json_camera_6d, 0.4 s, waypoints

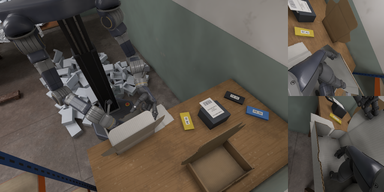R -95 211 841, 8 63 78, 98 7 -16, 55, tips 15 16 123, 23 85 125, 6 86 125, -10 41 65, -21 39 59. L -5 87 679, -37 87 -33, -86 -45 -24, 91, tips 16 6 124, 24 -99 126, 6 -101 126, -10 -40 66, -21 -39 59. Base. Camera 1643, -8 -60 -79
{"right": {"position": [-0.095, 0.211, 0.841], "rotation": [0.155, -0.777, 0.610, 0.984, 0.070, -0.161], "gripper": 0.055, "thumb": [0.015, 0.016, 0.123], "index": [0.023, 0.085, 0.125], "middle": [0.006, 0.086, 0.125], "ring": [-0.010, 0.041, 0.065], "little": [-0.021, 0.039, 0.059]}, "left": {"position": [-0.005, 0.087, 0.679], "rotation": [0.357, -0.199, -0.913, -0.859, -0.453, -0.237], "gripper": 0.091, "thumb": [0.016, 0.006, 0.124], "index": [0.024, -0.099, 0.126], "middle": [0.006, -0.101, 0.126], "ring": [-0.010, -0.040, 0.066], "little": [-0.021, -0.039, 0.059]}, "base": [0.000, 0.000, 0.000]}

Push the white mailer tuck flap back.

{"right": {"position": [-0.099, 0.218, 0.854], "rotation": [0.151, -0.779, 0.608, 0.986, 0.079, -0.145], "gripper": 0.064, "thumb": [0.015, 0.009, 0.124], "index": [0.023, 0.086, 0.125], "middle": [0.006, 0.086, 0.125], "ring": [-0.010, 0.041, 0.064], "little": [-0.021, 0.039, 0.059]}, "left": {"position": [0.014, 0.066, 0.678], "rotation": [0.544, -0.065, -0.836, -0.746, -0.493, -0.447], "gripper": 0.096, "thumb": [0.015, 0.013, 0.122], "index": [0.023, -0.114, 0.120], "middle": [0.006, -0.107, 0.125], "ring": [-0.010, -0.041, 0.065], "little": [-0.021, -0.039, 0.059]}, "base": [0.000, 0.000, 0.001]}
